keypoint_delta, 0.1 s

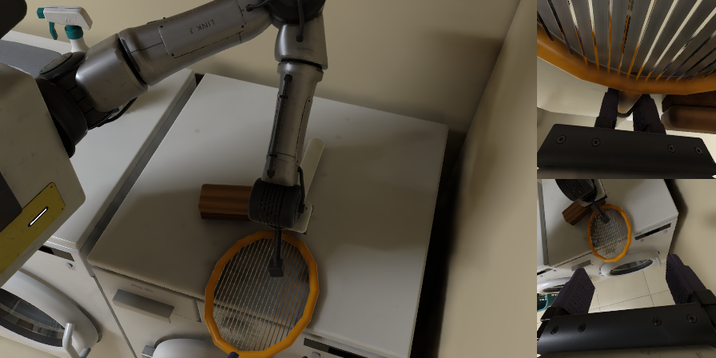R -3 594 190, 26 63 73, 88 16 -45, 94. L 35 826 592, 15 88 45, -95 0 32, 21. Base. Camera 846, 0 77 64, 100 0 0

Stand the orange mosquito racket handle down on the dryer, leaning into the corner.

L501480500519500493479500507 B500500500
